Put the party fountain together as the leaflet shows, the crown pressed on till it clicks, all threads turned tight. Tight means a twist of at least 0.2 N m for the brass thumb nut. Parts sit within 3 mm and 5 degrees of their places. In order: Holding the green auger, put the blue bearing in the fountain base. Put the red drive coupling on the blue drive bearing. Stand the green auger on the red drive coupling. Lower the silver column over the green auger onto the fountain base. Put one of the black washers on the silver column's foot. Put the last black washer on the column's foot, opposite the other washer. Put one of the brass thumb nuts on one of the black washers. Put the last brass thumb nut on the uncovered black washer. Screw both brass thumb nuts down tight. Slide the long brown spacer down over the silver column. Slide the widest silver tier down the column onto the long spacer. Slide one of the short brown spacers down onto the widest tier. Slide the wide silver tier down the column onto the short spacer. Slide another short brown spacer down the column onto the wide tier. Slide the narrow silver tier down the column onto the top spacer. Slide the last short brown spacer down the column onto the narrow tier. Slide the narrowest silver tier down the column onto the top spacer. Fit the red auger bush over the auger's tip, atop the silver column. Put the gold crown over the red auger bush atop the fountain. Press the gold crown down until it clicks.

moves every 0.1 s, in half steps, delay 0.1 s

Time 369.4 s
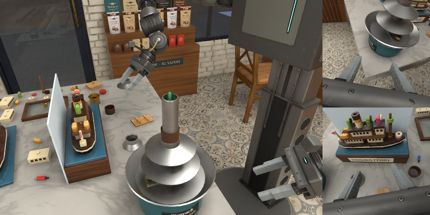C531 R460605468434565462450500587066e481527549 L552612346420558516520500598066e657538311

R483544632499548504500e529532559
R483544634501548504500e535540559
R484542636501548504500e535538559
R484542636501548504500e533534552
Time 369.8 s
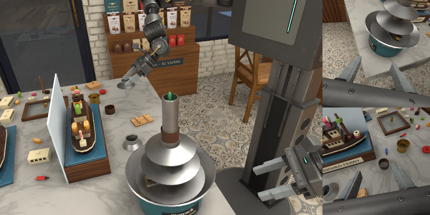C531 R457614495423562486482500598066e488534562 L552612346420558516520500598066e657538311

R485544633499548504500e539538550
R486544635501548504500e546552555
R487542633501546504500e552554553
R489540632501546504500e553550547
